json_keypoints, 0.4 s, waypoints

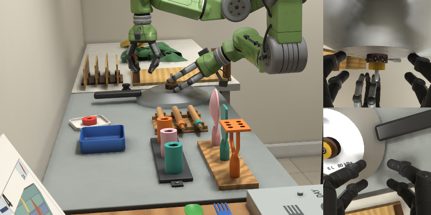R 519 -63 900, 1 0 -100, 99 11 1, 32, tips 19 -24 147, 18 24 147, -18 24 146, -18 -24 146. L 390 -33 867, 86 -7 -51, 8 100 -1, 98, tips 18 57 147, 18 -57 147, -18 -57 147, -18 57 147. Base. Camera -9 1637 1236, 26 -93 -26, -97 -26 -4
{"right": {"points": [517.6, -63.0, 1019.7, 493.1, -65.9, 899.4, 544.8, -60.3, 899.9], "thumb": [18.6, -24.2, 146.6], "index": [18.4, 23.8, 146.8], "middle": [-18.4, 23.9, 146.4], "ring": [-18.4, -24.2, 146.4]}, "left": {"points": [286.8, -24.2, 927.6, 394.6, 25.6, 866.1, 384.9, -91.9, 866.9], "thumb": [18.1, 56.5, 146.6], "index": [18.4, -57.3, 146.8], "middle": [-18.4, -56.6, 147.1], "ring": [-18.4, 57.0, 146.8]}, "base": [0.0, 0.0, 0.000]}

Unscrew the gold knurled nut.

{"right": {"points": [436.0, -38.0, 1035.9, 410.0, -37.7, 915.9, 462.1, -38.6, 915.9], "thumb": [18.1, -24.7, 146.6], "index": [18.4, 23.6, 146.9], "middle": [-18.4, 23.9, 146.3], "ring": [-18.4, -24.5, 146.5]}, "left": {"points": [286.5, -20.6, 914.4, 392.7, 31.3, 851.0, 383.4, -88.2, 850.9], "thumb": [23.1, 57.7, 146.7], "index": [18.4, -57.9, 146.7], "middle": [-18.4, -56.9, 147.0], "ring": [-18.4, 57.4, 147.0]}}
